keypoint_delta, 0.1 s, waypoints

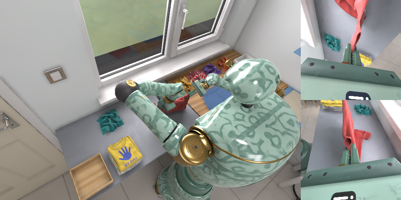R 303 872 719, -79 52 -33, -53 -30 79, 3. L 88 802 561, -35 93 13, 53 30 -79, 3. Base. Camera 1049, 4 79 61, 100 -5 0

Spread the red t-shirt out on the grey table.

R505511488498499503503501496 L501508494506503491510508485 B500500500
